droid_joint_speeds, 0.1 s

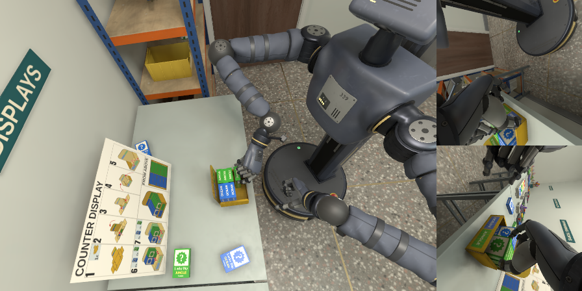R joints 95 20 -110 124 25 -66 37, 486 37 94, 67 -19 -71, 28 96 1, 34, tips 15 13 124, 15 80 125, 6 45 63, -10 42 56, -22 42 51. L joints 77 77 -90 135 97 -48 -107, 384 178 70, 64 -29 -71, 69 63 36, 43, tips 15 -7 124, 15 -86 126, 6 -43 74, -10 -40 66, -22 -39 59. Torso joints 617. Base. Camera 595 310 829, -10 -49 -87, -92 37 -11

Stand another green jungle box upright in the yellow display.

[-0.01, 0.00, -0.03, -0.03, -0.03, 0.03, 0.01, 0.80, 0.000, 0.000, 0.000, 0.000, 0.000, 0.000, 0.000, 0.000, 0.000, 0.000, 0.000, 0.000, 0.000, 0.000, 0.000, 0.00, 0.01, 0.00, 0.01, 0.00, 0.00, 0.00, 0.56, 0.000, 0.000, 0.000, 0.000, 0.000, 0.000, 0.000, 0.000, 0.000, 0.000, 0.000, 0.000, 0.000, 0.000, 0.000, 0.001, 0.000, 0.000, 0.00]
